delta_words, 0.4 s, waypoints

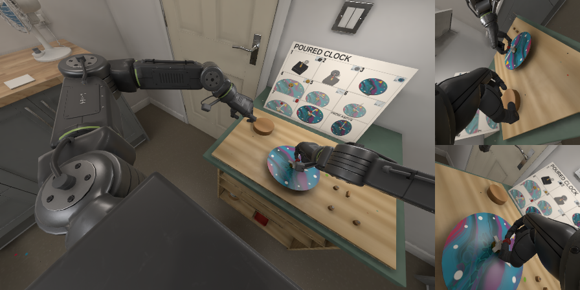R 272 433 252, 2 100 6, 12 -6 99, 3, tips 15 27 90, 16 47 92, 6 37 53, -9 36 47, -18 35 43. L 96 383 400, 19 95 26, -89 6 45, 18, tips 14 -18 90, 14 -61 91, 5 -37 62, -8 -34 55, -18 -33 50. Base. Camera 504, 0 80 59, 100 0 0

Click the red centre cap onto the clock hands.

R left 1 away 1 tipleft 1 close 3t502515492i502485490m500500500r500500500l500500500 L right 0 close 1t500500500i500500500m501500500r500501500l501500500 B500500500
